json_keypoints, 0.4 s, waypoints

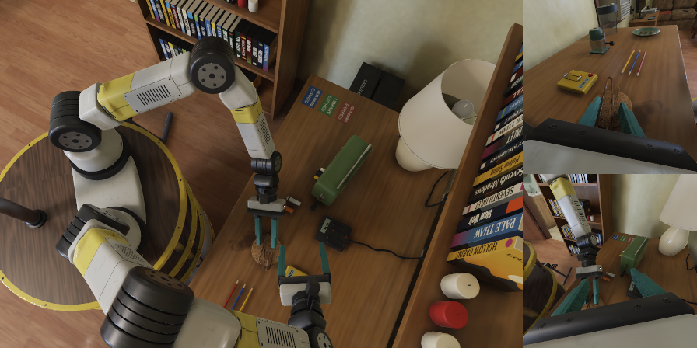R 551 -318 264, 29 77 -56, 96 -24 16, 88. L 489 -240 35, -22 -79 -57, -83 46 -32, 39. Camera 394 -400 1188, 12 32 -94, 96 -29 2
{"right": {"points": [515.8, -410.5, 331.4, 498.9, -304.6, 255.0, 602.6, -331.0, 272.4]}, "left": {"points": [515.9, -144.4, 102.4, 464.7, -226.2, 25.1, 514.2, -253.4, 44.0]}}

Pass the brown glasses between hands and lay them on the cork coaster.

{"right": {"points": [515.9, -410.5, 331.3, 499.0, -304.6, 254.9, 602.7, -330.9, 272.3]}, "left": {"points": [515.2, -143.4, 101.3, 457.2, -221.8, 21.6, 520.9, -256.3, 45.9]}}
